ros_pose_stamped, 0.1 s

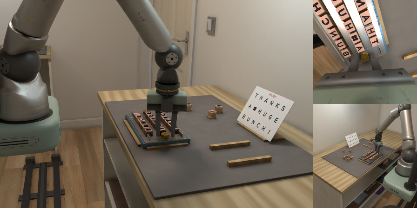R 435 -180 48, 0 0 -100, 95 -32 0, 31. Base. Camera 137 -979 411, 30 90 -31, 95 -31 3
pose: {position: {x: 0.4346, y: -0.1802, z: 0.0476}, orientation: {x: -0.812, y: -0.583, z: -0.001, w: 0.001}}
gripper: {position: 0.0314}
base: {forward: 0.0000, left: 0.0000, turn_left: 0.000}

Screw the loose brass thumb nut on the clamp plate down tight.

pose: {position: {x: 0.4346, y: -0.1802, z: 0.0476}, orientation: {x: -0.680, y: -0.733, z: -0.001, w: 0.001}}
gripper: {position: 0.0400}
base: {forward: 0.0000, left: 0.0002, turn_left: 0.000}
